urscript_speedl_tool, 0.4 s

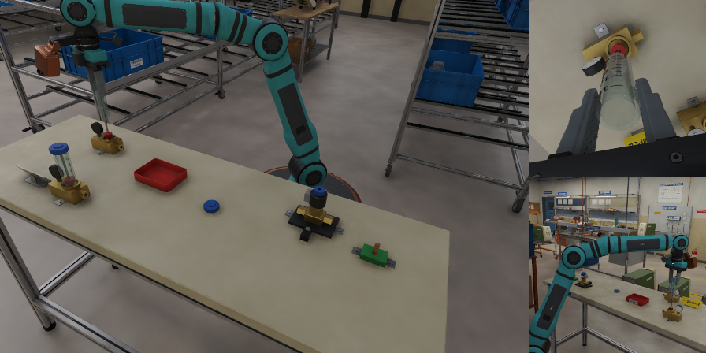R -496 401 1016, 0 100 0, 76 0 -65, 33. Base. Camera 620, 3 57 82, 100 -5 0

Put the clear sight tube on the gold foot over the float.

speedl(in_tool([0.000, -0.001, 0.129, 0.00, 0.01, 0.00]), a=5)
rq_move(187)
set_base([0.000, 0.000, 0.000])
